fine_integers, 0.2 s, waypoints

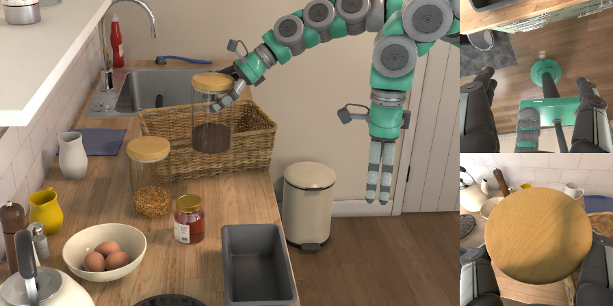R 867 -180 268, 77 28 -58, 34 -94 0, 89, tips 0 -52 146, 12 52 147, -12 55 147. L 520 120 244, 0 0 -100, -14 -99 0, 126, tips 0 75 145, 12 -74 147, -12 -74 147. Camera 717 1039 745, 8 -89 -45, -100 -9 0
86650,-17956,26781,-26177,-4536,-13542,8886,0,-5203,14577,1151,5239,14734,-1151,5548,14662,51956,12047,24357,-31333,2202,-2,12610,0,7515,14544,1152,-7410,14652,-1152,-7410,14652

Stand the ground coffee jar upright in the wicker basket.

91718,-26385,28813,-27439,-1298,-14319,7462,0,-943,13747,1152,1669,14326,-1151,1455,14258,51952,12046,24368,-31339,2202,1,12610,0,7516,14544,1152,-7410,14652,-1151,-7410,14652
